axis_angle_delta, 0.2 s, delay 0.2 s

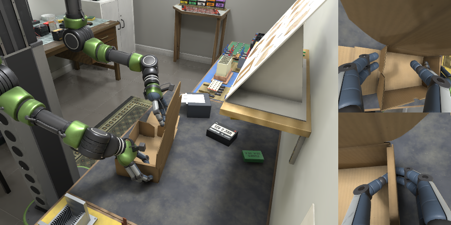R 540 -120 28, 62 9 -78, 15 -99 1, 3, tips 0 -12 143, 12 9 144, -12 8 145. L 504 98 110, 50 -26 -83, 15 -92 38, 68, tips 0 43 146, 12 -42 147, -12 -42 146. Base. Camera 814 -631 691, -30 77 -57, 92 39 3

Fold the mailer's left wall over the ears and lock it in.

right position: -0.1 -0.1 -0.8; rotation: -0.11 0.99 -0.05 0.8; gripper: 0.0; thumb: 0.0 1.8 -0.9; index: 0.0 -1.4 -0.6; middle: 0.0 -1.4 -0.6
left position: 0.2 -0.2 -1.5; rotation: -0.98 -0.22 0.04 11.1; gripper: 6.1; thumb: 0.0 -0.3 0.0; index: 0.0 0.3 0.0; middle: 0.0 0.3 0.0
base: 0.0 0.0 0.0
